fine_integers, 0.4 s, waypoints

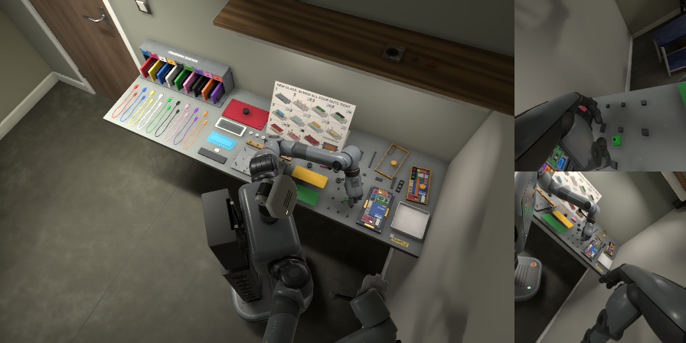R 276 -317 1179, -4 -24 -97, 65 73 -21, 96, tips 17 -13 122, 29 106 123, 6 107 125, -18 107 121. L 431 139 835, 5 -1 -100, -1 100 -1, 12, tips 17 -27 108, 26 -66 109, 6 -44 75, -13 -40 67. Base. Camera 14 -427 2304, 2 48 -88, 98 -20 -8
27612,-31734,117938,10810,28750,-3721,9600,1686,-1273,12193,2906,10599,12348,560,10702,12460,-1797,10682,12107,43141,13905,83471,-121,30942,-211,1210,1735,-2654,10787,2574,-6640,10879,560,-4388,7476,-1312,-4040,6669,0,0,0

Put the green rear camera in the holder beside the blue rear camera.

27595,-31738,117955,10811,28744,-3724,9600,1682,-1266,12195,2905,10594,12350,560,10697,12462,-1797,10676,12109,42437,15002,80955,-1183,31377,40,1230,1742,-2644,10789,2562,-6567,10840,560,-4412,7450,-1333,-4075,6623,0,1,2
